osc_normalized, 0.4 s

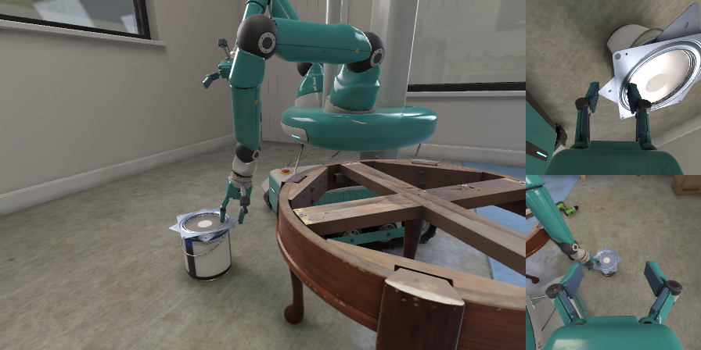R 455 -53 570, 50 70 -52, 82 -57 1, 96. L 460 164 170, 24 -15 -96, 97 1 25, 46. Camera 520 935 566, -20 -93 -32, -97 22 -3

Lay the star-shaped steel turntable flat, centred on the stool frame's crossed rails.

[0.000, 0.000, 0.000, 0.000, 0.000, 0.000, -1.00, 0.002, 0.005, 0.066, 0.002, -0.005, -0.016, 0.27]
